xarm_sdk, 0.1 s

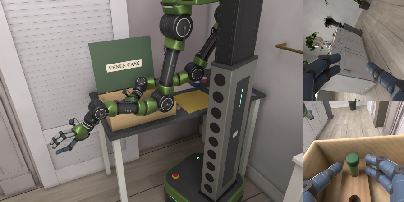R 312 467 66, 23 86 -46, 97 -26 -1, 39, tips 0 -29 145, 12 28 146, -12 28 147. L 193 843 105, 2 98 -22, 31 -21 -93, 44, tips 0 31 146, 12 -30 147, -12 -30 147. Base. Camera -662 1035 715, 67 -58 -46, -67 -74 -4
right.set_servo_cartesian([311.9, 467.5, 65.7, -179.3, -62.5, 74.3])
right.set_gripper_position(265)
right.move_thumb(0.0, -28.6, 145.5)
right.move_index(11.5, 27.7, 146.4)
right.move_middle(-11.5, 27.9, 146.6)
left.set_servo_cartesian([192.6, 842.8, 105.5, -103.2, -17.8, 2.6])
left.set_gripper_position(294)
left.move_thumb(0.0, 31.0, 145.5)
left.move_index(11.5, -29.8, 146.5)
left.move_middle(-11.5, -29.8, 146.5)
base.move(0.0, 0.0, 0.0)

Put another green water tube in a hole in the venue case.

right.set_servo_cartesian([310.2, 463.5, 69.7, -179.3, -62.5, 74.3])
right.move_thumb(0.0, -28.8, 145.4)
right.move_index(11.5, 27.9, 146.3)
right.move_middle(-11.5, 28.1, 146.5)
left.set_servo_cartesian([192.6, 842.8, 105.3, -103.2, -17.8, 2.7])
left.set_gripper_position(298)
left.move_thumb(0.0, 30.9, 145.5)
left.move_index(11.5, -30.7, 146.9)
left.move_middle(-11.5, -30.7, 146.9)
base.move(-0.1, 0.2, 0.0)
